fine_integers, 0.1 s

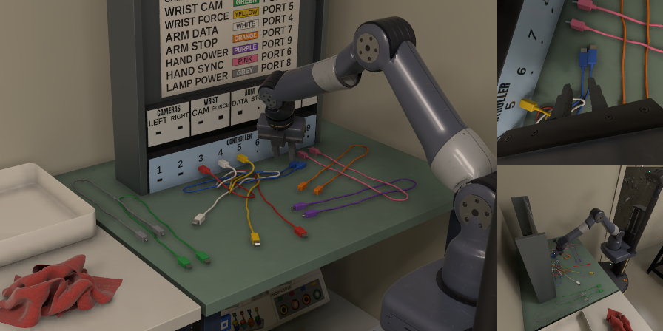R 691 -61 55, 25 -37 -89, -82 -58 1, 28. Base. Camera -599 1120 795, 71 -58 -40, -63 -78 2
69095,-6091,5488,25430,-13163,5945,2786,0,0,0

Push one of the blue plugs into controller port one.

69197,-6274,5159,25353,-13334,5852,2786,-4,-4,-2
